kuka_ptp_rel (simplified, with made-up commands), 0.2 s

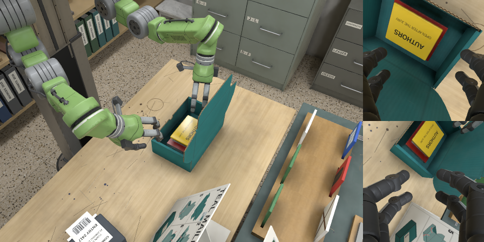R joints 21 -3 89 30 100 -146 12, 552 -213 224, 18 58 -80, 68 51 53, 37, tips 18 -26 146, 18 26 147, -18 26 147, -18 -25 146. L joints -9 4 70 40 66 -136 0, 574 57 143, 8 -25 -96, -40 88 -26, 102, tips 19 59 147, 18 -59 147, -18 -60 147, -18 59 147. Torso joints 744. Base. Camera 900 -616 934, -32 55 -77, 85 52 1

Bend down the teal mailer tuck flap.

R: PTP_REL {A1 0.97, A2 2.09, A3 -4.54, A4 1.97, A5 2.77, A6 5.10, A7 10.83}
R: GRIP(37.0)
L: PTP_REL {A1 7.86, A2 -5.14, A3 5.44, A4 -0.26, A5 7.80, A6 2.83, A7 7.60}
L: GRIP(88.7)
L: SET_thumb({thumb_x 0.0, thumb_y -2.2, thumb_z 0.0})
L: SET_index({index_x 0.0, index_y 6.7, index_z 0.8})
L: SET_middle({middle_x 0.0, middle_y 6.1, middle_z 0.8})
L: SET_ring({ring_x 0.0, ring_y -6.7, ring_z 0.8})
SET_torso({t1 3.2})
